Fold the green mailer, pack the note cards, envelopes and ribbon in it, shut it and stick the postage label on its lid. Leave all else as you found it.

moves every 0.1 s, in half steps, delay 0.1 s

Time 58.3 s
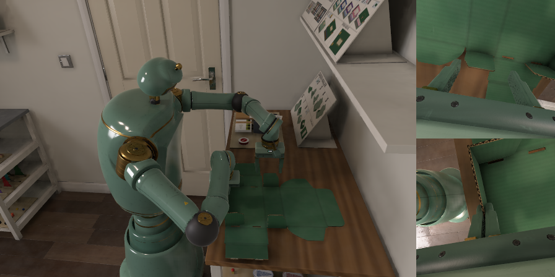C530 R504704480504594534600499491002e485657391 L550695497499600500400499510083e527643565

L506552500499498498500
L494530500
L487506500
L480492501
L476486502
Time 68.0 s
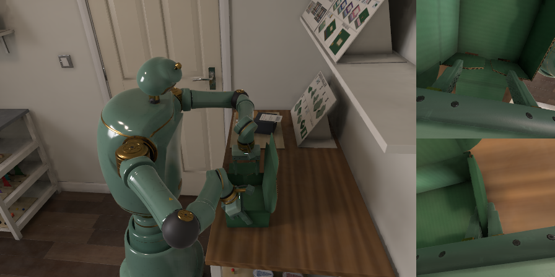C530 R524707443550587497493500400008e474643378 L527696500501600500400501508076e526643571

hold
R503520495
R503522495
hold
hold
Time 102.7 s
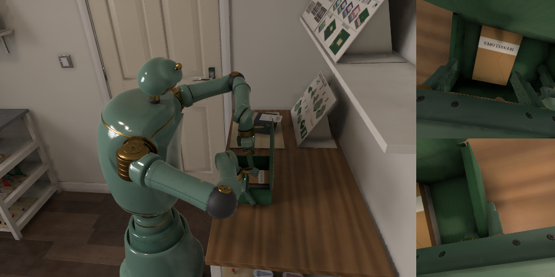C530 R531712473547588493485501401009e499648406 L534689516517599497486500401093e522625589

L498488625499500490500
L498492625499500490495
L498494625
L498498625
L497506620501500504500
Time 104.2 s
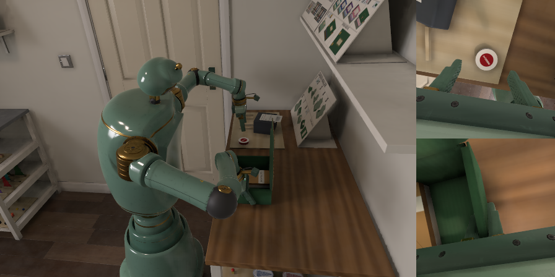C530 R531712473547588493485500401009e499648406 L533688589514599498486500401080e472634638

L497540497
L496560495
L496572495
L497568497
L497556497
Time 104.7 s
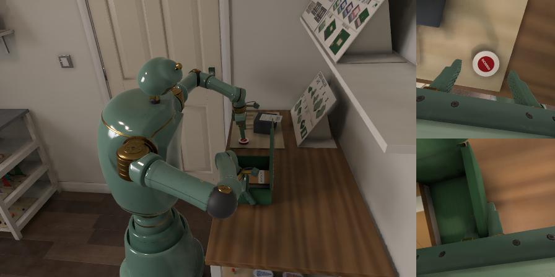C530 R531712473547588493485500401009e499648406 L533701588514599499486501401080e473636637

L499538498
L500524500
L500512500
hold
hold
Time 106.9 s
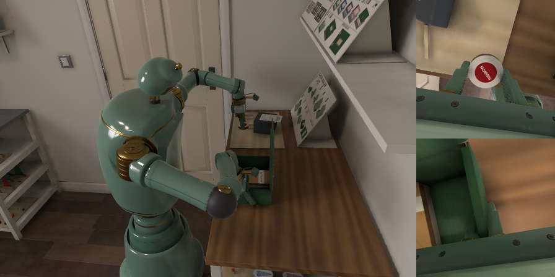C530 R531712473547588493485500401009e499648406 L532687588514599498486500401054e472634638

hold
hold
L501500476
L503500448
L507500415e571486472
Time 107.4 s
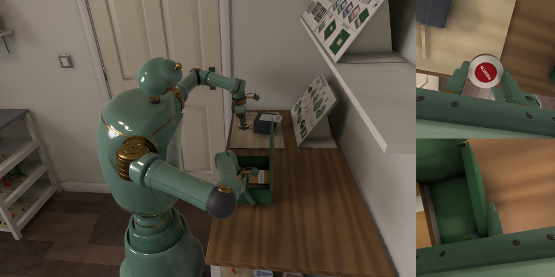C530 R531711473547588493485500401009e499648406 L533686584514599498486500401054e474634637

L508500391e590480458
L509498383
L507498381
L503498380
L500500379499498498500
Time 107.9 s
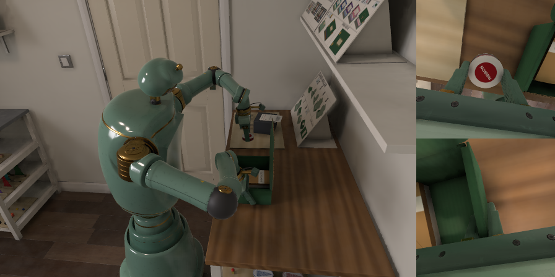C530 R531711473547588493485500401009e499648406 L535686554513599499486501401054e498629624

L496500380
L493500380
L492500381
L493504386
L495520407
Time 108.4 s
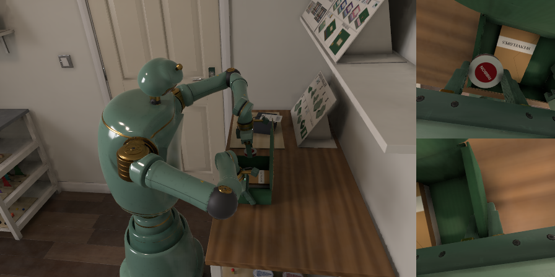C530 R531712473547588493485500401009e499648406 L534687521514599500487501401054e519624596

L497538434
L502554462
L507562481
L506558492
L506546498
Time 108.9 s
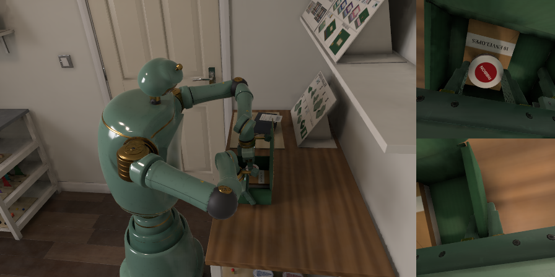C530 R531712473546588493485500401009e499648406 L534700508514599499487501401054e525630579

L506532500
L503520500499500498515
hold
L498504501
hold
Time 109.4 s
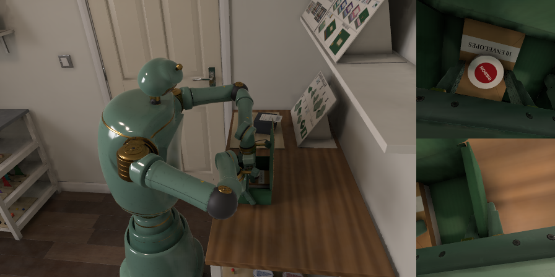C530 R531712473546588493485500401009e499648406 L535706508515599498487500401069e526636579

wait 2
L498486501
L497468503
L495440507500502500500
L492420512498506501497
L492424525497516503500e485466541
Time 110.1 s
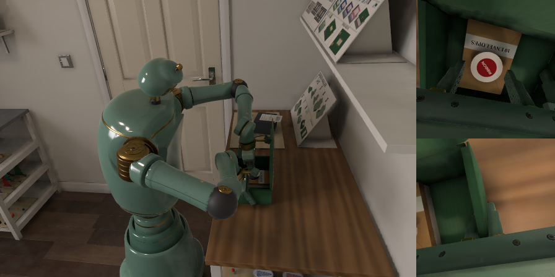C530 R531712473547588493485500401009e499648406 L534699509515599498486500401069e525631580

L497438539494528505495
L503456550490538506500
L506470557488546505495
L506476560488550505500
L506476560487550506496
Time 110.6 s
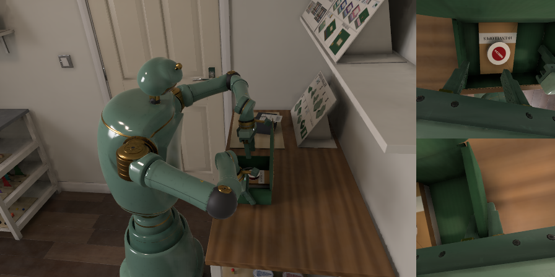C530 R531712473546588493485500401009e499648406 L534684520509599487458492409056e518629598

L511478556485548504500
L514482554486548502500
L523490546482546494500
L531496537477542488500
L534500531476540484500
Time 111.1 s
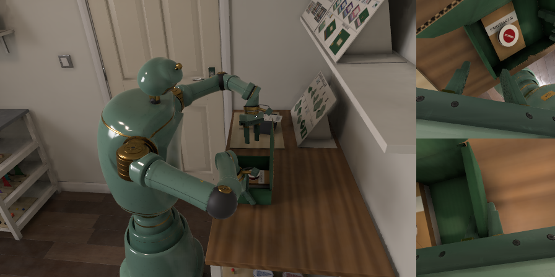C530 R531712473547588493485500401009e499648406 L538678535499595470423480440052e507635615

L537502529475540482500
L539502527472540482500
L540502529470538480500
L540502529472538479500
L539502527473540481500
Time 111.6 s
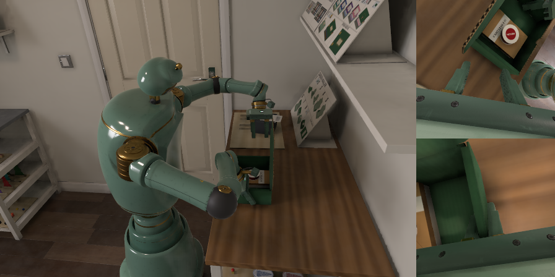C530 R531712473546588493485500401009e499648406 L548679544499585447404484478052e499643623

L541502523473538483500
L544504518476532484500
L551508504484522487500
L553512492491514492500
L544510487
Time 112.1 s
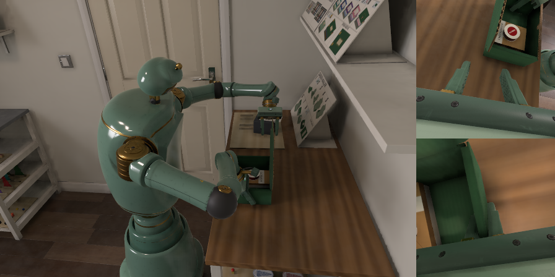C530 R531712473547588493485500401009e499648406 L561680549491572431401498511052e501649619

L532508486
L522504479
L515504472
L503506463
L489504459
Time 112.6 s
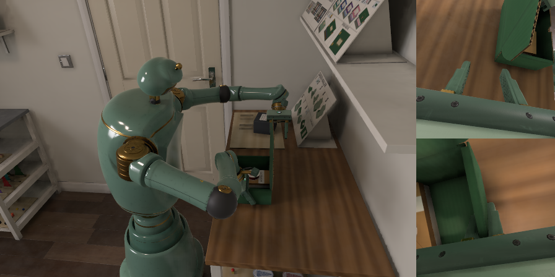C530 R531712473547588493485500401009e499648406 L569682544490571430401500514052e509651611

L470502473
L454500489
L448498494
L447494487
L455484478e487488519
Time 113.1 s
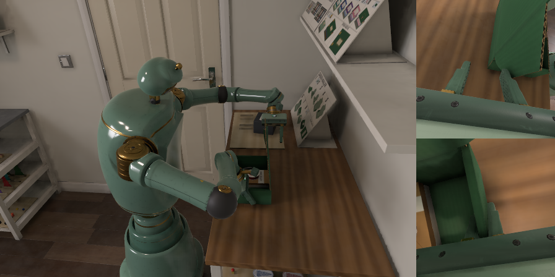C530 R531711473547588494486500401009e499648406 L561683538491571430401500513052e505652615

L466474469
L478464464
L488458463
L491458461
L491462458
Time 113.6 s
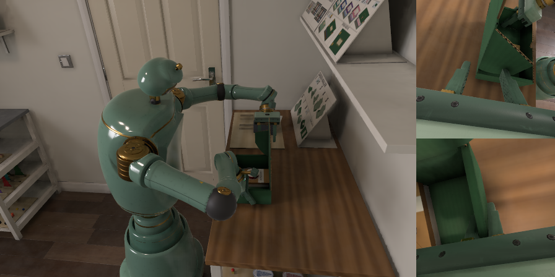C530 R531711473548588495486502401009e498648405 L553676530491571430401501513052e505649616

L495470463
L498478470500500500473
L507488484500504500500
L514494491498510501468
L513500494498510501500
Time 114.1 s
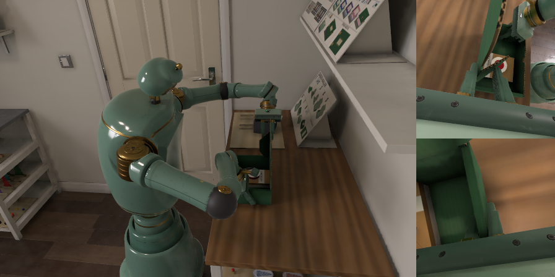C530 R531711473547588494485501401009e499648406 L552669522490571431401500515026e510646611

L509502495498508501500
hold
hold
hold
R500500500500500500500
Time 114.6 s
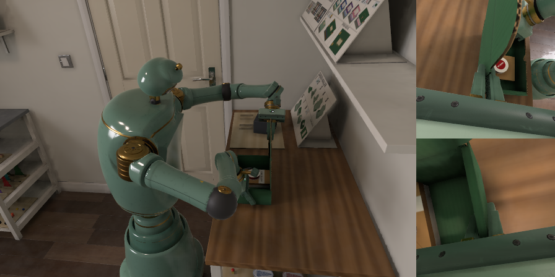C530 R531712473547588494484501401009e499648406 L555669521486571431402500521004e512646608

hold
hold
hold
R500498500500500500500
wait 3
R498500501500500500525
